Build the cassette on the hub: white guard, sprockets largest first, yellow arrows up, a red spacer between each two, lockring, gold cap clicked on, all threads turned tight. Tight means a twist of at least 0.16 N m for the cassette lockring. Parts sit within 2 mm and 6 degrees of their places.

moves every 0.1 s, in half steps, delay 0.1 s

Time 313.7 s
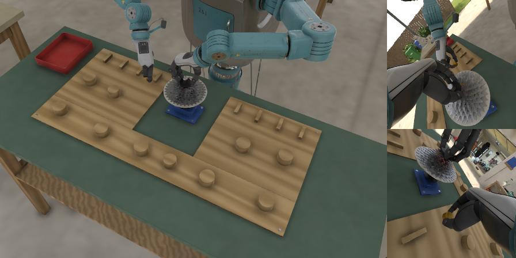C552 R463723484500600500513500401008t516531624i515563625m507545563e418653564 L497704461497600501589503454031t517475624i524431625m506428624e589656451

L496500497t498497500i500501500m500501500
Lt500501500i500499500m500499500
L496500497t499501500i500499500
Rt501517495 Lt499501500i500498500m500498500
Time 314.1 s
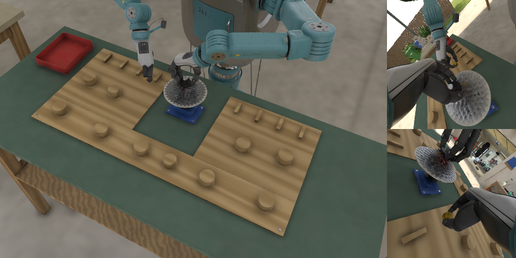C552 R463723484500600500513500401008t516531624i515563625m507545563e418653564 L497704460497600501588503453035t519478624i524430625m506427625e589656450

Lt499501500i500497500m500497500
Lt498506500i500493500m500493500
Lt497508499i500493500m500495500
Lm500498500
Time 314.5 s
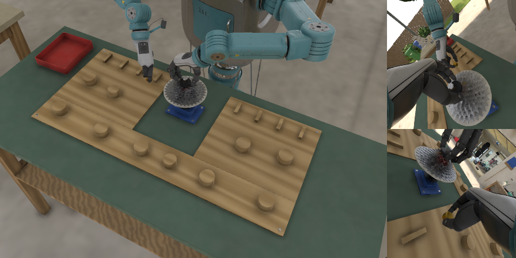C552 R463723484500600500513500401009t515530624i515563625m507545563e418653564 L496704460498600501588503453046t517483624i524423625m506421625e588656450

Lt498503500
hold
Lm500500501
R500498498
R507488495 Lt500499500
R514474490 L500496500
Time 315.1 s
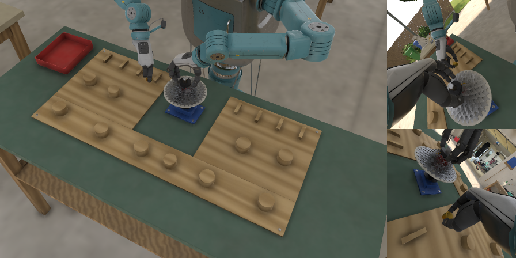C552 R463723484500600500513500401009t515530624i515563625m507545563e419652564 L496704460498600501588502453050t515486624i524421625m506421626e588656450

R523454484 L502482498500494500500
R533434476 L505468495500486500500
R542418469 L517456485498476500500
R549414467e538454471 L533454468500466500500
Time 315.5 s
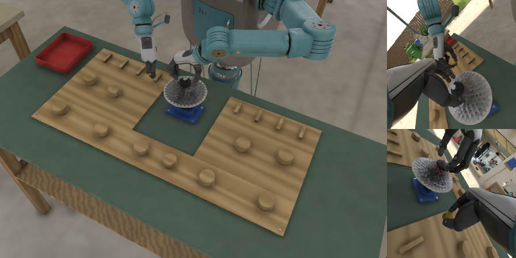C552 R469711480500600500513500401009t515530624i515563625m507545563e423646560 L497700459498600501591502459050t515486624i524421625m506421626e591653451

R556420462498500500500e545454466 L558468444500460498500
R566430454e553462457 L575488427500458498500
R573450447e561478445 L583498416500456498500
R578468444e566488441 L586500413500456500500
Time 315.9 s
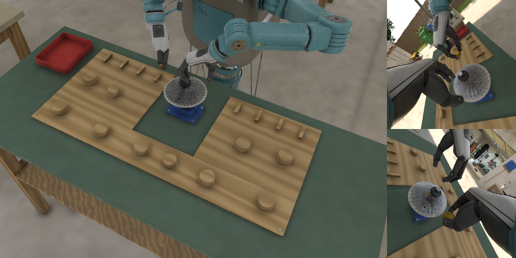C552 R482695471500600499513499401009t515530624i515563625m507545563e435638550 L510694447498600500599502488050t515486624i524421625m506421626e606654456

R571492448498500500500e563498445 L586500415500456498500
R557510458 L586498415498456498500
R533524476 L586500415498456498500
R514524490 L584500414500458498500
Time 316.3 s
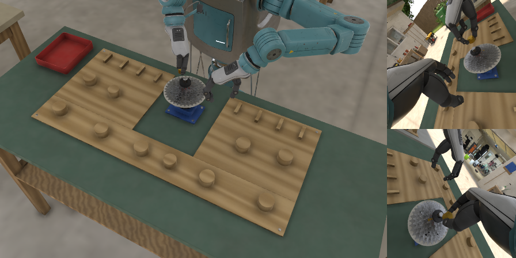C552 R495694462500600499513499401009t515530624i515563625m507545563e444638542 L527694431499600500599501517050t515486624i524421625m506421626e616657460

L580500420500460498500
R500504500 L573500428498462498500
L553500447498472500500
L531498467498484500500
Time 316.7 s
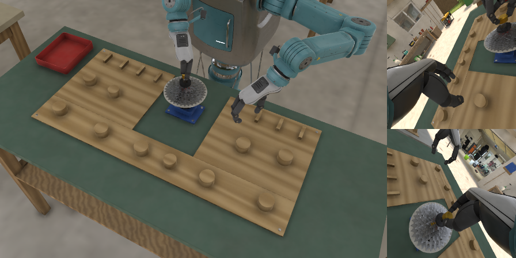C552 R497697460500600498513498401009t515530624i515563625m507545563e446640540 L544694413500600500589500546050t515486624i524421625m506421626e623661464

L515500487
L505500497500498498500
hold
hold
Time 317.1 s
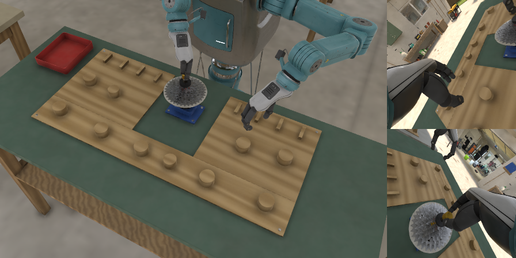C552 R497697460500600498513498401009t515530624i515563625m507545563e445640540 L548694409500600500585500552050t515486624i524421625m506421626e624661464

Rt502519493i504481493
R500504500t502521493i504480493
R500510500i503479492
R500512500
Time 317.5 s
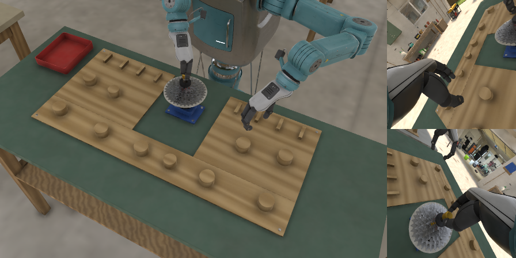C552 R497698460500600498513498401008t515531624i517563625m507545563e445640540 L548694409500600500585500552050t515486624i524421625m506421626e624661464

R500512500
R500512500
R500512500
R500512500
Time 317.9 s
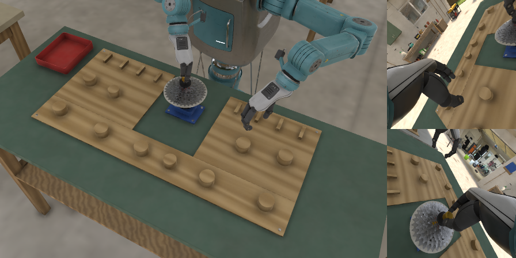C552 R496700460500600498513498401008t515531624i515563625m507545563e445641539 L548694409500600500585500552050t515486624i524421625m506421626e624661464

R500510500
R500510500
R500514500502500500500
R500516500
